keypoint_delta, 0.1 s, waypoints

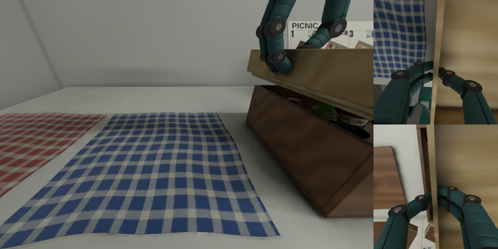R 388 19 213, 1 100 0, -100 1 -2, 2, tips 0 -11 145, 12 8 145, -12 8 146. L 148 18 214, 0 100 -1, 100 0 2, 2, tips 0 9 145, 12 -10 147, -12 -10 146. Base. Head 0 30. Camera 988, 0 50 87, 100 0 0

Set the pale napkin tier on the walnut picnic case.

R524519504498500499507500498t500525486i500483491m500482490 L527519502498500502507500502t500477487i500523489m500520489 B500500500 E501497
